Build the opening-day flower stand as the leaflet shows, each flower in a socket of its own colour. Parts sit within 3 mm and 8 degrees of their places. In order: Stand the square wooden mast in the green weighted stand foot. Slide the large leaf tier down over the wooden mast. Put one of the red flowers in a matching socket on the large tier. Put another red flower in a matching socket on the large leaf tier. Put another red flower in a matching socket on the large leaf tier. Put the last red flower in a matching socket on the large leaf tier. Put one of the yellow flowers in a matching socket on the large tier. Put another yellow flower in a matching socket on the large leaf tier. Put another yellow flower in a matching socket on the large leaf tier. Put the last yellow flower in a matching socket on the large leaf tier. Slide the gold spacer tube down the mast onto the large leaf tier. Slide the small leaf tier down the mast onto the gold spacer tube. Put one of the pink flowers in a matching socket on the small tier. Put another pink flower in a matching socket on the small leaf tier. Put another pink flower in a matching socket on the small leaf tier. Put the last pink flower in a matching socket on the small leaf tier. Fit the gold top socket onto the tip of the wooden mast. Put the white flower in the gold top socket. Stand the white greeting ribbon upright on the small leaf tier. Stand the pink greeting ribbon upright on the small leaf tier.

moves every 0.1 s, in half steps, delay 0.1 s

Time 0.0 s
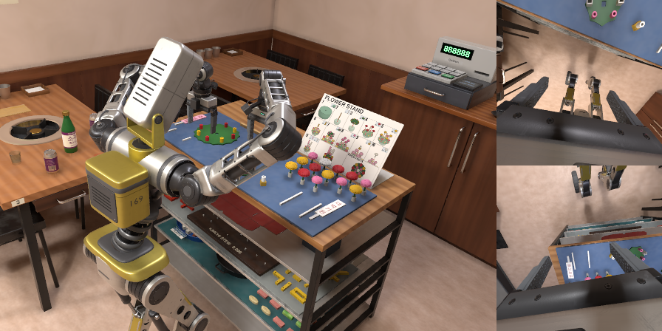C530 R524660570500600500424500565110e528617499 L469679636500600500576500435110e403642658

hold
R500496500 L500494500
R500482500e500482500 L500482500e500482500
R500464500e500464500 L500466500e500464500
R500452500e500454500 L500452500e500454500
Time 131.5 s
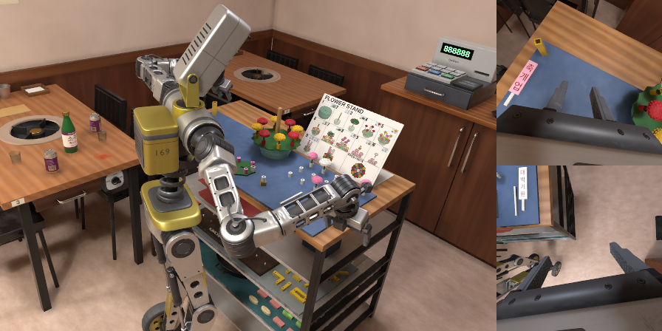C530 R585693505526591533579500439110e505666464 L488697759527581552586504449043e406646701

L474532604515474493500
L472532605515474493500
L474532604515476493500
L473534602513476493500
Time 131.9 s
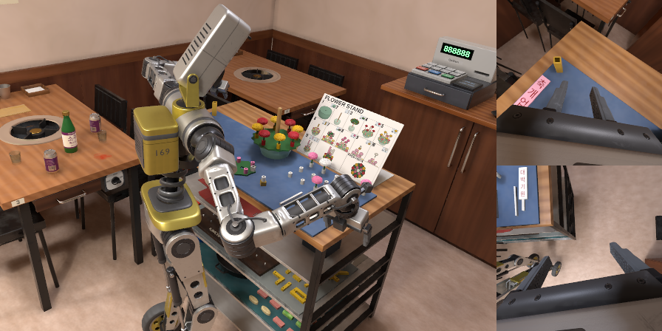C530 R585693505526591533579500439110e505666464 L482704782520574564594503466043e412648705

L473532602513476493500
L473532598513476495500
L478534585513480495500
L484532565511484495500e559522509
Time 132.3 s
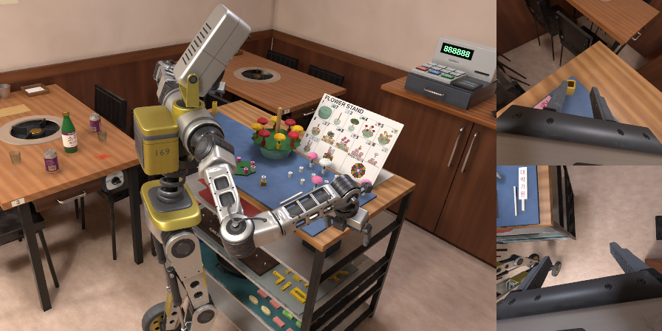C530 R585693505526591533579500439110e505666464 L476711803511567573599502483043e424653709

L490528539505490497500e546514506
L498520517
L501514504
hold
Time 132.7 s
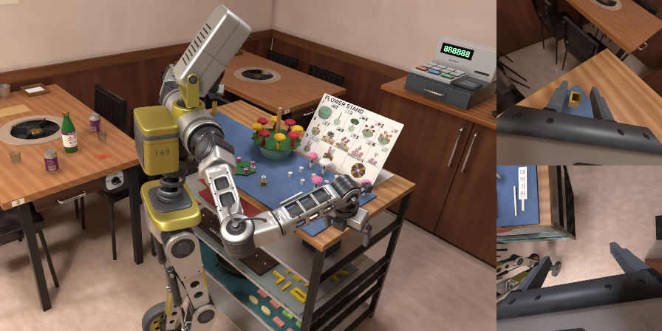C530 R585693505526591533579500439110e506666464 L474716810508564576599501489043e434656710

hold
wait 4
L500506500
L500514500
L500528498500498498500
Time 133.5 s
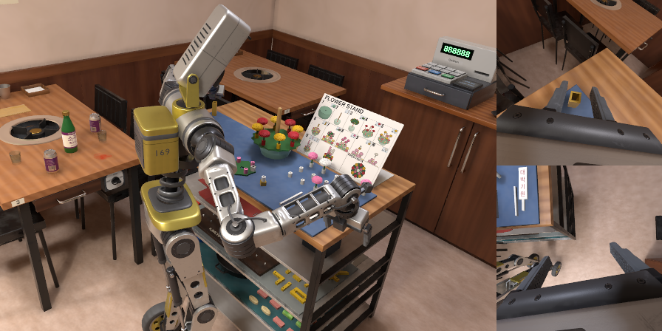C530 R585693505526591533579500439110e506666464 L474717810508564576599501489043e434657710

L500538498
L500542500
L500538500
L500528500
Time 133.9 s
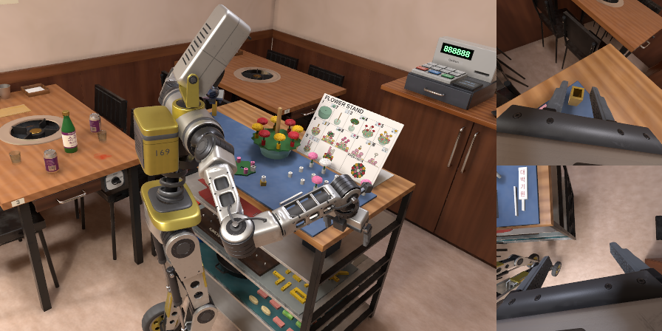C530 R585693505526591533579500439110e506666464 L474724810508564576599500490043e437660710

L498516500
L500508500
hold
hold
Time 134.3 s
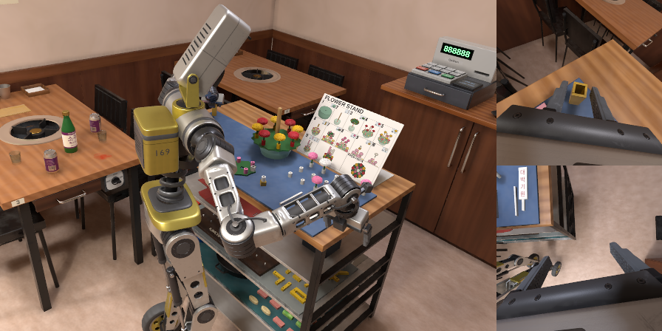C530 R585693505526591533579500439110e506666464 L474729810508564576599500490043e440663710

L500498500500500500471
hold
hold
hold
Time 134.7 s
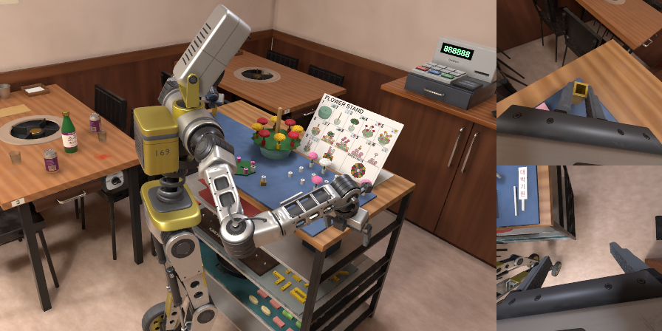C530 R585693505526591533579500439110e506666464 L474729810508564576599500490023e439662710

L500498500500500500490
L500490500500500500490
L502480498
L510464488500502500500
L521454475500504500500
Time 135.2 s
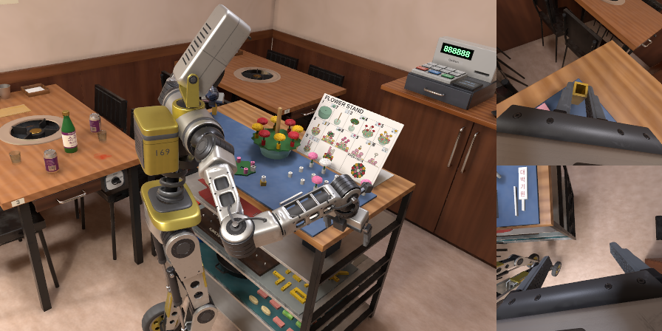C530 R585693505526591533579500439110e506666464 L474726810508564576599500490023e438661710

L537452453500508500500
L553454435500512500500
L561452425500516500500
L565452422500516500500
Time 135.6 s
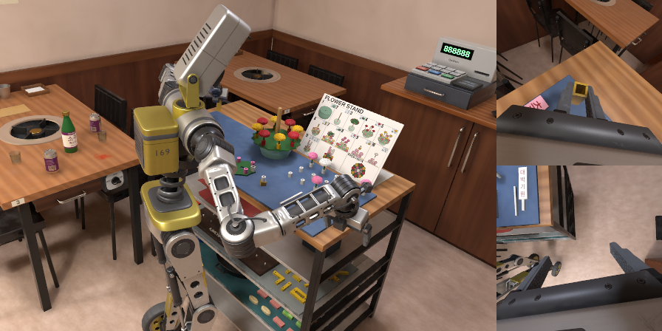C530 R585693505526591533579500439110e506666464 L481717800512564576599500484023e429655710

L564454420500516500500
L566454420500516500500
L564454420500516500500
L565454422500516500500
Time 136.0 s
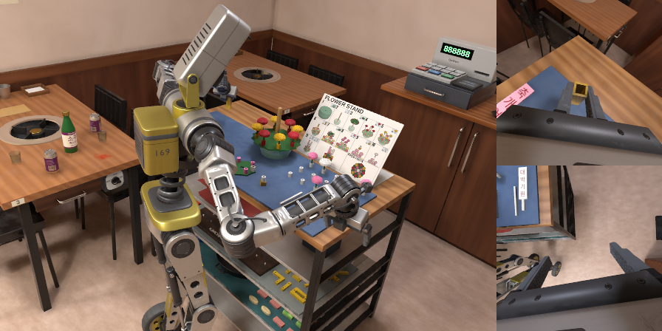C530 R585693505526591533579500439110e506666464 L495706783521564574596500473023e423652708

L567454422498516500500
L566454420498516500500
L566454420500516500500
L564454420500516500500
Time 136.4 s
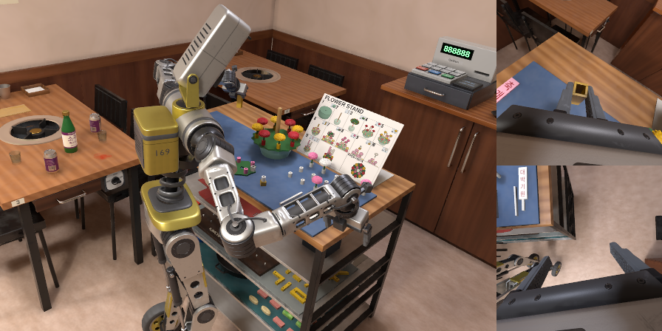C530 R585693505526591533579500439110e506666464 L509696767530564571592500462023e423651709

L564454420500514500500e530494508
L564452420500514500500e537492508
L564454420500516500500e541494509
L564454420500516500500e545496508
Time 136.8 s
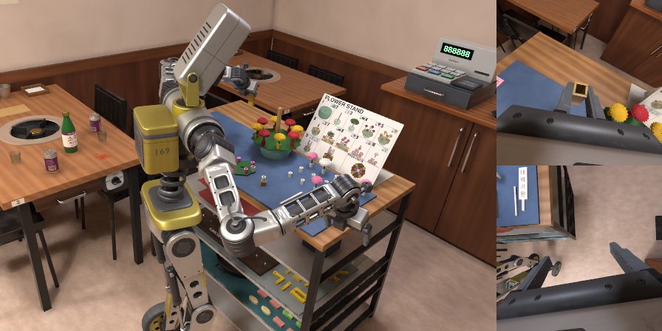C530 R585693505526591533579500439110e505666464 L522686749537564567588500452023e430650710

L564452420500516500500e553494507
L564452420500516500500e558492504
L564454420500516500500e564490500
L563454423500514500500e565486498
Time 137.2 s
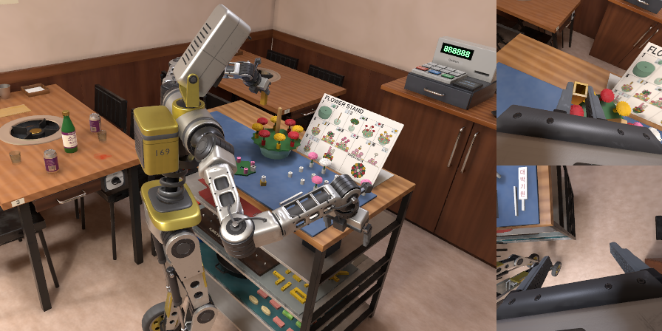C530 R585693505526591533579500439110e505666464 L536676732545564563581500442023e441649711

L557456426500514500500
L553462433500514500500
L542480448498510500500
L529498465500506500500
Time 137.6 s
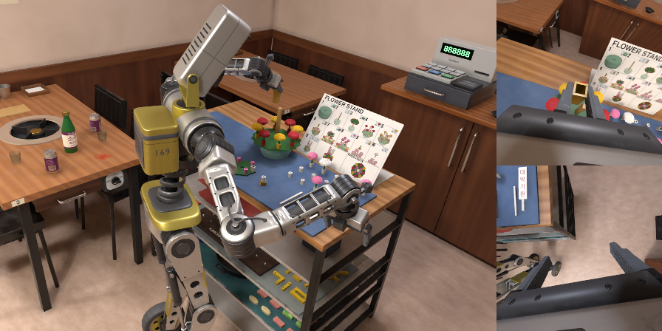C530 R585693505526591533579500439110e506666464 L548667716551564558575500433023e454646710

L515512482500504500500
L505520493
L500516500
hold
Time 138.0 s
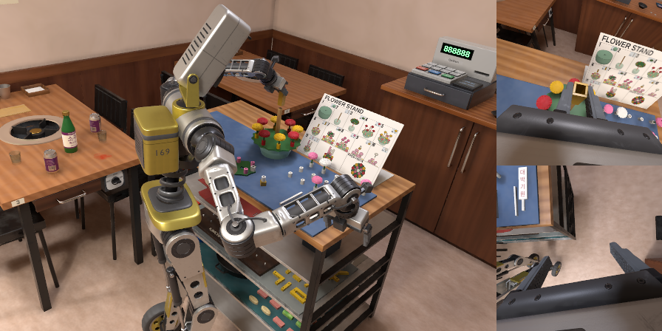C530 R585693505526591533579500439110e506666464 L552668712553564556572500431023e458647709

hold
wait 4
L498500500500500498500
hold
L498502498500500498500
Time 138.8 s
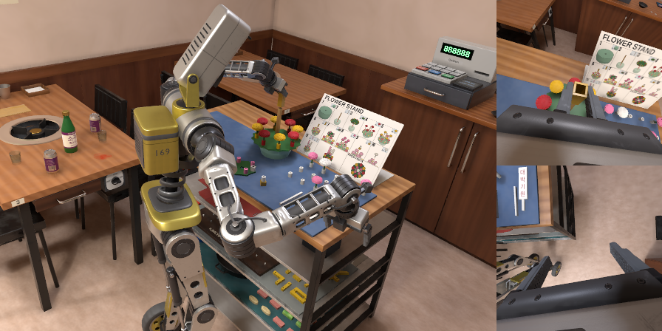C530 R585693505526591533579500439110e505666464 L552669712553564556572500431023e458647710

L498504498
L498506500
L498508500
L500510500
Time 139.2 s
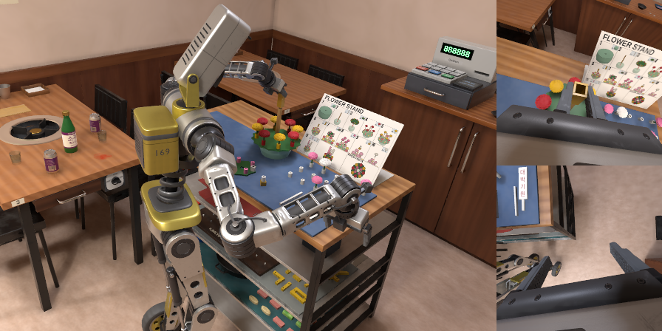C530 R585693505526591533579500439110e505666464 L552670712554564555572499431023e457647710

L500512500
L500514500
L500514500
L500508500
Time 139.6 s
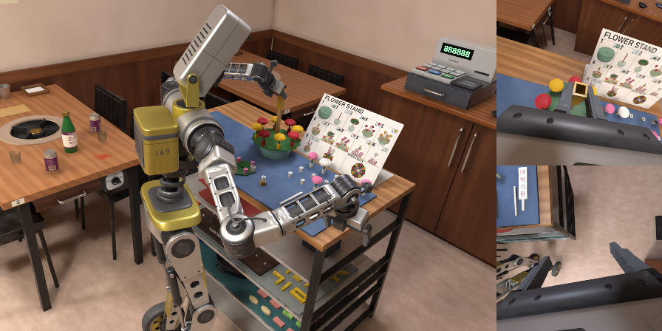C530 R585693505526591533579500439110e505666464 L551672712553564555572499431023e457648710

hold
hold
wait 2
L500506500
L500516500
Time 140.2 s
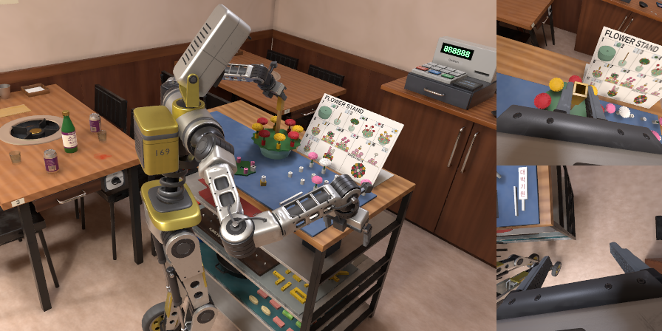C530 R585693505526591533579500439110e505666464 L551673712554564555572499431023e457649710

L500532500
L500546500e496508501
L500558500
L500568500
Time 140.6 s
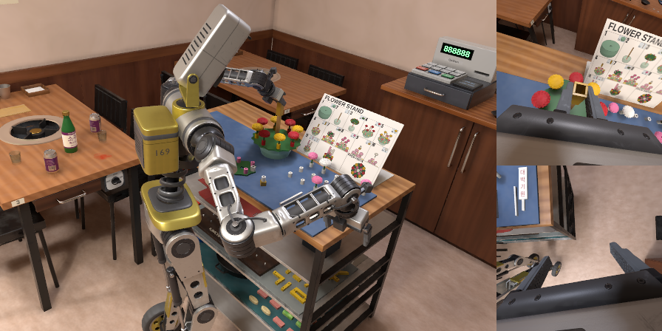C530 R585693505526591533579500439110e505666464 L552681712554564556572499431023e456650710

L498574498
L498574498
L500572498
L500568500
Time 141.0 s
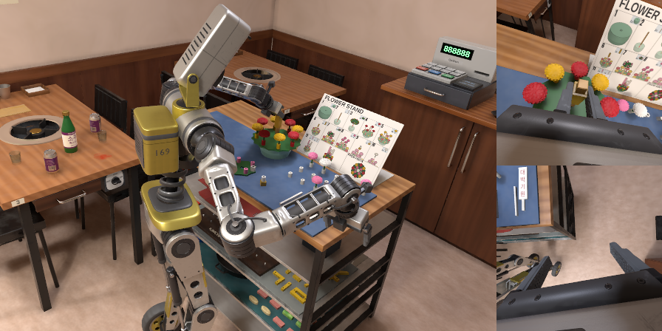C530 R585693505526591533579500439110e505666464 L551698711554564555573499431023e456657709

L500556500
L500542500e507512496
L500530498e504502499
L500518498e504500499
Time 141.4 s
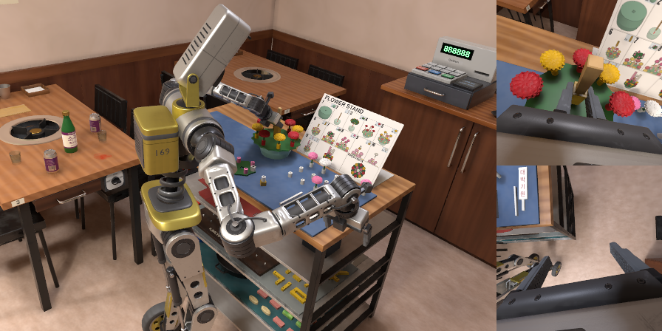C530 R585693505526591533579500439110e505666464 L551708712553564555573499431023e457660709

L500508500e502500500
Le500502500
hold
hold
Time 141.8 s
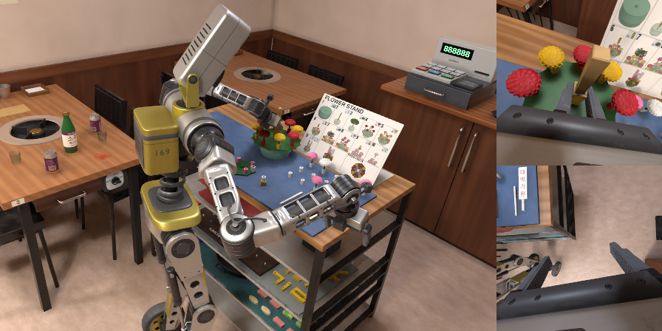C530 R585693505526591533579500439110e505666464 L551709711554564555572499431023e457660709

hold
L500500500500500500510
L500500500500500500508
hold
hold
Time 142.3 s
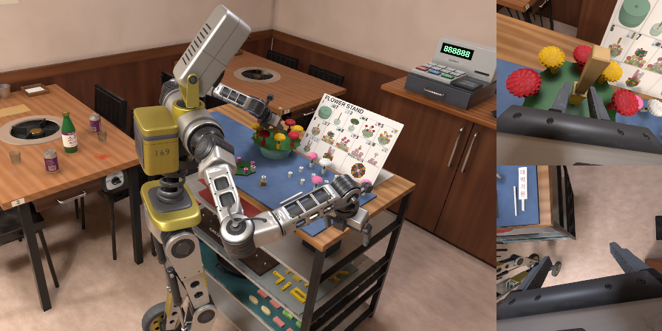C530 R585693505526591533579500439110e506666464 L551709711554564555572499431031e457660709

L497496497
L492490492
L484478483
L476468475
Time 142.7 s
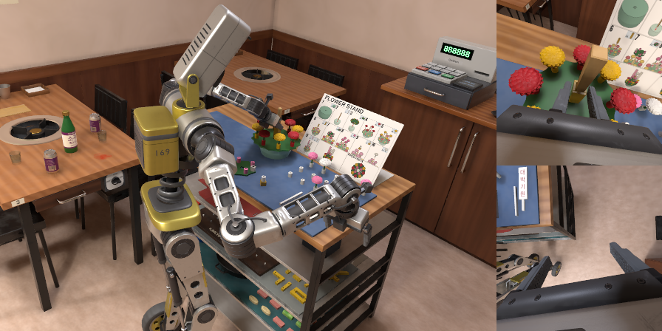C530 R585693505526591533579500439110e506666464 L550708710554564555572499431031e456660709

L470456466498498500500
L464448457495496503500
L459458444490492508500
L455486428483488514500
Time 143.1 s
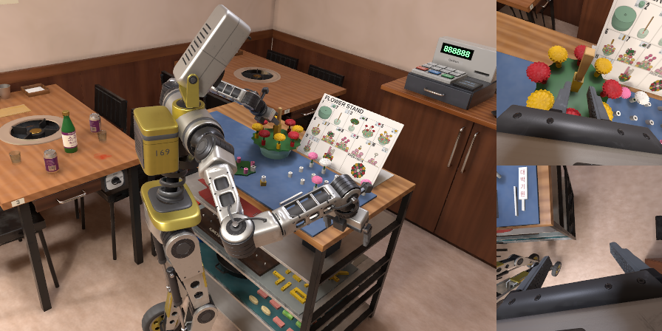C530 R585693505526591533579500439110e506666464 L543698702552566555574498432031e454657710

L456516420477484517500
L458542419475482518500e539510491
L460558421474482520500e541518489
L462562420474482520500e544526484
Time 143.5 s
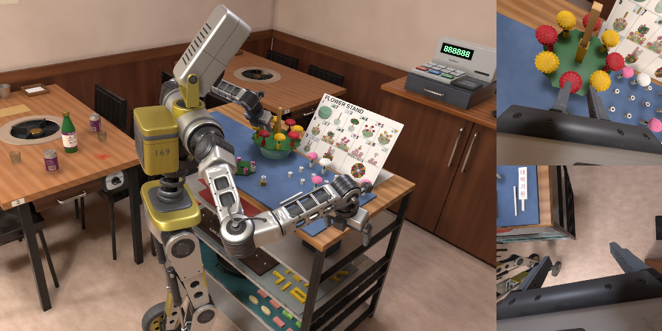C530 R585693505526591533579500439110e506666464 L534703686537580548581497442031e459658709

L462564420474482520500e541528483
L463568424473484518500
L470572437479486515500
L480572457486490511500
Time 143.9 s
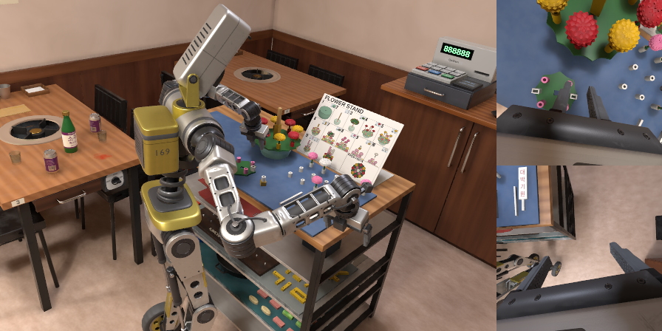C530 R585693505526591533579500439110e505666464 L526717669520591535588499453031e467663705

L491560477491496506500
L496540493
L498522498
L500508500500500500500
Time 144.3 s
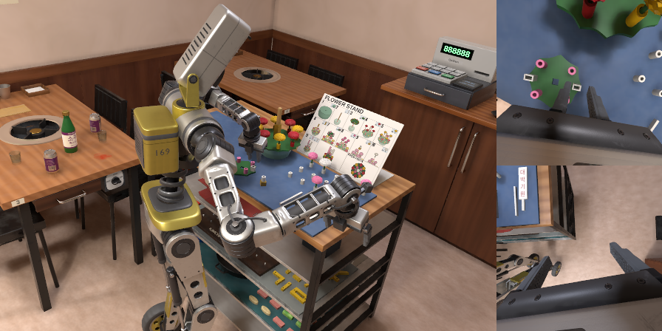C530 R585693505526591533579500439110e505666464 L524728665515594531590500456031e469670703

hold
hold
L500500500
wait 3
L498510498
L498522498
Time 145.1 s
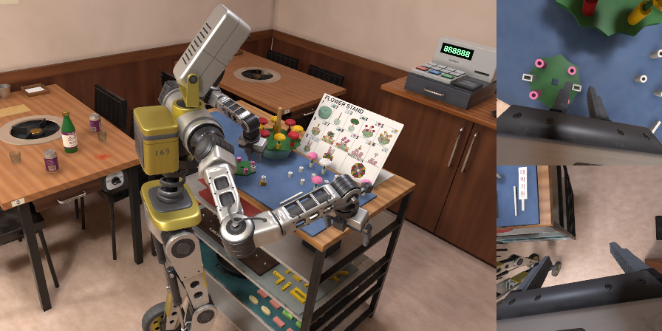C530 R585693505526591533579500439110e505666464 L524729665515594531590500456031e469670703

L498540498
L498550500
L498544500e499512496
L498528500
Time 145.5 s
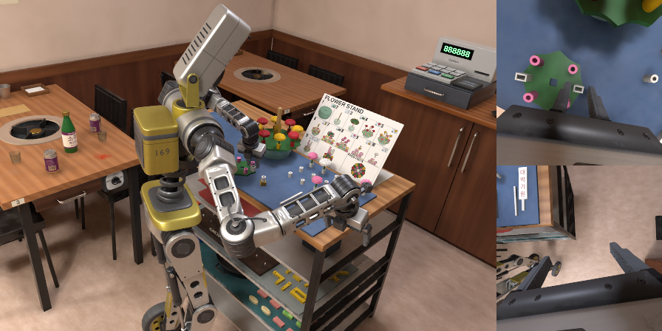C530 R585693505526591533579500439110e505666464 L523736665515594531590500456031e468674702

L500512500
hold
hold
L500500500500500500479
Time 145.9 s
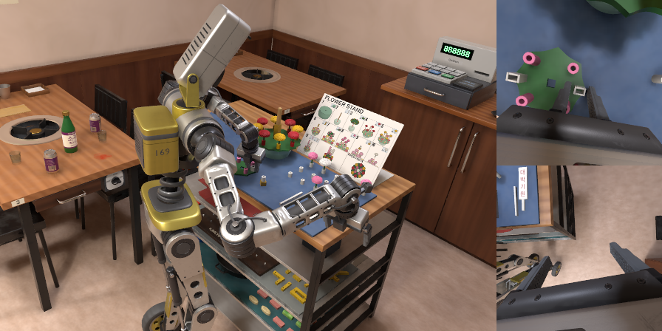C530 R585693505526591533579500439110e505666464 L523740665515594531590500456031e469675702

hold
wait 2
L500498500500500500491
L500490500
L500478500
